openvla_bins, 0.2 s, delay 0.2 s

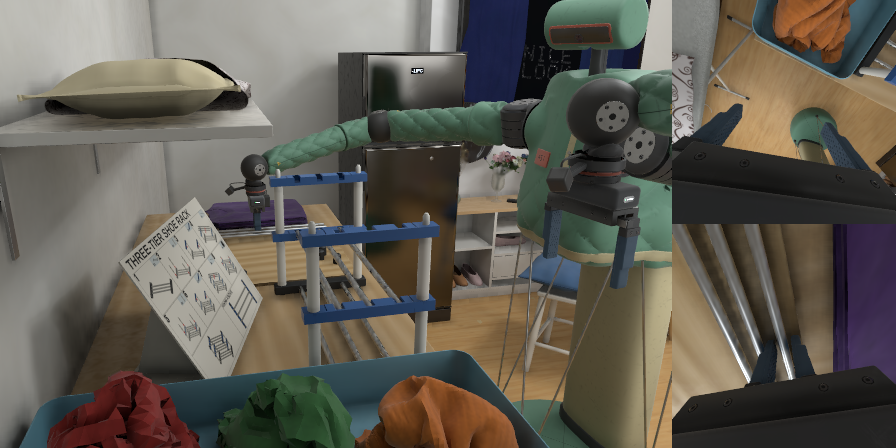R -264 16 1830, 0 95 30, -23 -29 93, 21. L 346 55 767, 1 95 30, -40 -27 88, 110. Base. Camera 590, -1 -95 -30

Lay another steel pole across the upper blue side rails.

127 128 128 128 128 128 1 128 128 128 128 128 128 255 128 128 128
